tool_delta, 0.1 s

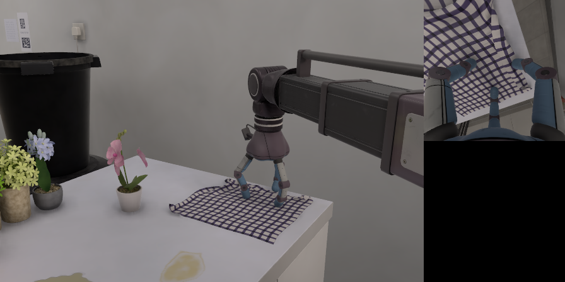R 122 371 860, 2 100 3, 100 -2 -7, 71, tips 0 -44 147, 38 22 147, -37 21 146. Camera 1367, 0 28 96, 100 0 0

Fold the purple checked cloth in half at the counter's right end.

R502502500500499500535t500482500i516509500m480512500
